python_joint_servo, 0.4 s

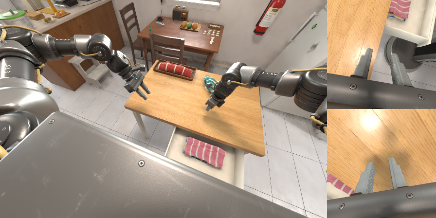R joints 90 9 -118 77 -60 3 -81, 587 -108 927, 7 3 -100, 87 -50 5, 28. L joints 95 63 -104 118 -51 16 -116, 444 259 1052, 0 -57 -82, -100 -7 5, 34. Torso joints 839. Base. Camera 115 26 1521, 50 20 -84, 37 -93 0
right.servo_j([1.578, 0.164, -2.051, 1.342, -1.046, 0.056, -1.413])
right.gripper.move(0.028)
left.servo_j([1.650, 1.094, -1.817, 2.067, -0.884, 0.284, -2.025])
left.gripper.move(0.034)
torso.move(0.839)
base.move(0.000, 0.000, 0.000)

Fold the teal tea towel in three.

right.servo_j([1.570, 0.150, -2.059, 1.298, -1.041, 0.078, -1.437])
left.servo_j([1.644, 1.079, -1.820, 2.036, -0.883, 0.296, -2.037])
base.move(0.033, 0.000, 0.000)
